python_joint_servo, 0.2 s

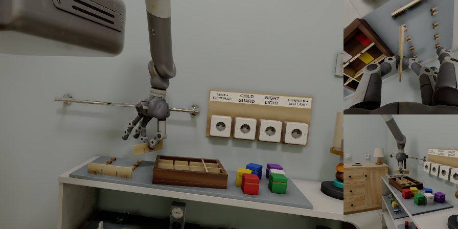R joints -8 62 4 84 -2 36 -84, 673 153 119, 3 14 -99, 19 97 14, 0, tips 0 -12 175, 30 99 174, 0 10 177, -30 99 175. Torso joints 944. Camera -190 -338 323, 90 43 -9, 43 -90 7
arm.servo_j([-0.137, 1.087, 0.076, 1.459, -0.043, 0.629, -1.465])
arm.gripper.move(0.000)
arm.move_thumb(0.000, -0.012, 0.175)
arm.move_index(0.030, 0.099, 0.174)
arm.move_middle(0.000, 0.010, 0.177)
arm.move_ring(-0.030, 0.099, 0.175)
torso.move(0.944)

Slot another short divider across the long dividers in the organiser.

arm.servo_j([-0.031, 1.124, 0.146, 1.386, -0.167, 0.772, -1.743])
arm.move_thumb(0.000, 0.012, 0.163)
arm.move_index(0.030, 0.095, 0.176)
arm.move_middle(0.000, -0.024, 0.157)
arm.move_ring(-0.030, 0.097, 0.176)
